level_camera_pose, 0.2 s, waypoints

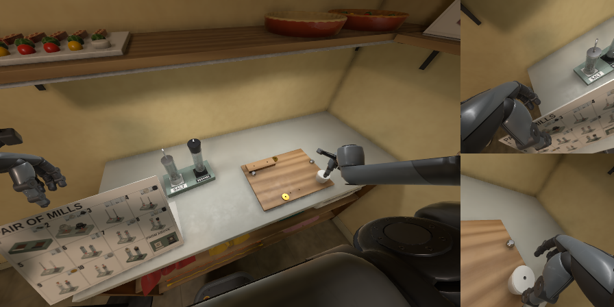R 472 585 444, 1 100 1, 67 -1 74, 47, tips 17 3 124, 27 90 125, 6 44 75, -13 40 66. L -448 343 190, 18 94 -30, 50 -35 -79, 59, tips 17 -9 124, 27 -85 125, 6 -85 125, -16 -85 121. Base. Head -16 47. Camera 680, 0 73 68, 100 0 0
R618646361501600501567499574047t500500500i500500500m500500500r500500500 L388586298518594470550465421059t500500500i500500500m500500500r500500500 B500500500 E500500

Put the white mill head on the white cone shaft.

R618648361501600501567499574046t500501500i500499500m500501500 L388586298518594470550465421060
